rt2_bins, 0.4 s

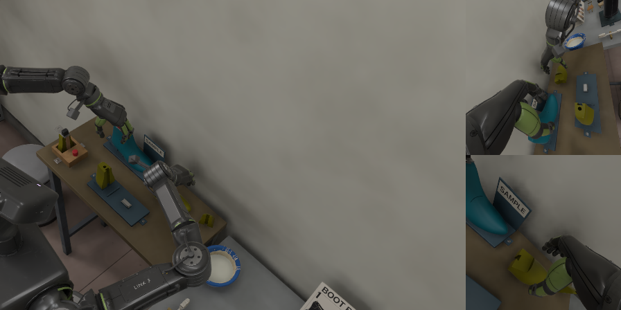R 539 40 70, 2 -5 -100, 95 30 0, 82, tips 15 -1 124, 21 95 126, 4 95 125, -12 96 122, -28 97 106. L 442 239 192, 0 -1 -100, -71 71 0, 50, tips 15 -14 124, 24 -79 125, 6 -80 125, -10 -40 66, -22 -39 60. Camera -80 -638 1419, 50 39 -77, 76 -63 17

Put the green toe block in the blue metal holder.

0 128 128 119 128 128 130 37 128 128 128 128 128 128 128 128 128 128 128 128 128 128 128 128 128 128 128 128 128 121 128 128 128 128 128 128 128 128 128 128 128 128 128 128 128
